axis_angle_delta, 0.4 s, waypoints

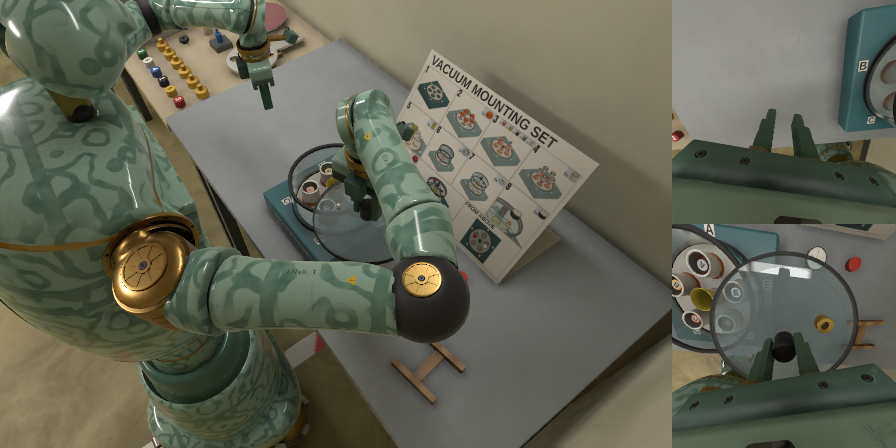R 416 -194 193, 0 0 -100, 35 -93 1, 28. L 431 225 165, 1 0 -100, -33 -95 -1, 23. Base. Camera 122 -597 842, 29 51 -81, 83 -56 -6

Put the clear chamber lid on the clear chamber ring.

right position: 1.9 11.4 2.3; rotation: 0.01 0.00 -1.00 25.3; gripper: 1.7
left position: 0.0 0.0 0.0; rotation: -0.91 -0.42 -0.02 0.1
base: 0.0 0.0 0.0
